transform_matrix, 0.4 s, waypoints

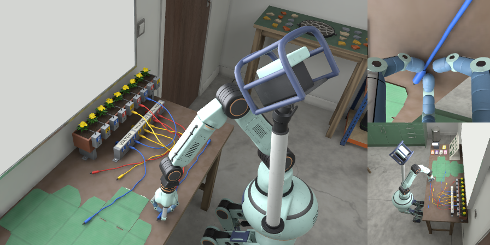R 300 343 1, 1 13 -99, -100 7 0, 16, tips 0 -16 133, 13 8 132, -14 8 132. Base. Camera -55 1090 1228, 29 -70 -65, -89 -44 8
matrix: -0.072 -0.997 0.009 0.300 -0.988 0.073 0.133 0.343 -0.133 0.001 -0.991 0.001; gripper: 0.016; thumb: 0.000 -0.016 0.133; index: 0.013 0.008 0.132; middle: -0.014 0.008 0.132
base: 0.000 0.000 0.000

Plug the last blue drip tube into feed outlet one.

matrix: -0.072 -0.997 0.010 0.300 -0.988 0.073 0.134 0.344 -0.134 0.000 -0.991 0.001; gripper: 0.007; thumb: 0.000 -0.014 0.133; index: 0.007 0.004 0.132; middle: -0.012 0.007 0.132
